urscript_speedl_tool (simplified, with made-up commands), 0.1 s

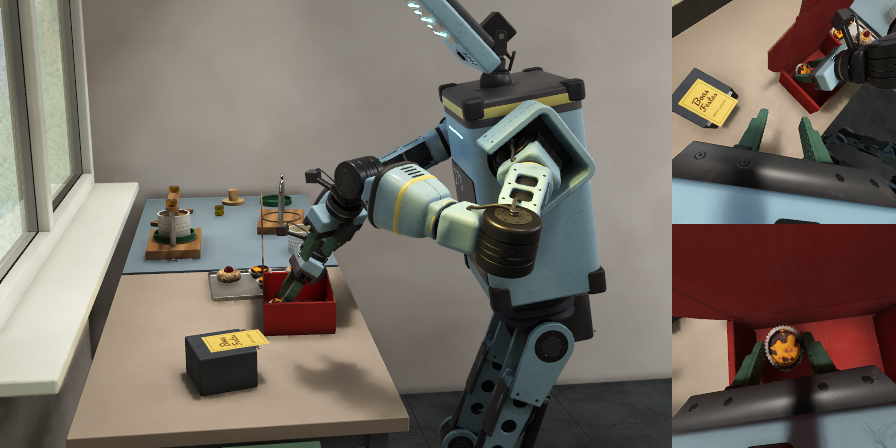R -116 646 1759, -54 84 -10, -18 1 98, 52. L -36 478 1580, -38 81 45, 76 0 65, 44. Base. Camera 703, 0 26 97, 100 0 0

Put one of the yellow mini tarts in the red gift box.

right: speedl(in_tool([-0.050, 0.002, 0.077, 0.00, 0.00, 0.00]), a=5)
right: rq_move(135)
left: speedl(in_tool([0.000, 0.000, 0.000, 0.00, 0.00, 0.00]), a=5)
left: rq_move(153)
set_base([0.000, 0.000, 0.00])
